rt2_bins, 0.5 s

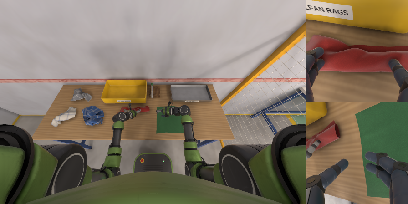R 475 -64 91, 25 41 -88, -9 -89 -44, 30, tips 0 -24 146, 12 23 146, -12 23 146. L 530 187 41, 63 11 -77, 10 -99 -6, 118, tips 0 68 146, 12 -67 146, -12 -67 146. Base. Head 0 58. Camera 101 0 882, 53 0 -85, 0 -100 0

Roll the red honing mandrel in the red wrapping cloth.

0 128 128 128 128 128 128 193 128 128 128 128 128 128 128 128 128 134 128 129 129 128 125 17 128 128 128 128 128 128 128 128 128 128 128 128 128 128
